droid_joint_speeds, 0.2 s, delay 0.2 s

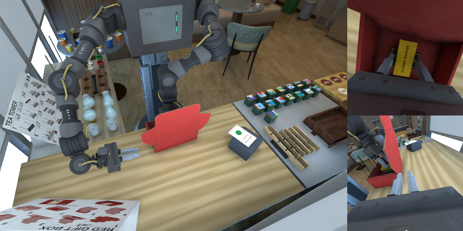R joints 68 39 -104 45 -9 80 -130, 611 -280 125, -3 97 -23, 100 3 0, 15. L joints 88 -15 -117 84 -68 -16 12, 489 -68 64, 30 1 -95, 4 -100 0, 58. Torso joints 783. Base. Camera 1025 -266 787, -63 23 -74, 34 94 1

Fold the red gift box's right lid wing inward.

[0.00, -0.01, 0.00, -0.02, 0.00, 0.01, 0.00, 0.86, 0.10, 0.33, -0.05, 0.55, -0.05, -0.36, 0.21, 0.47, 0.000, 0.000, 0.000, 0.00]
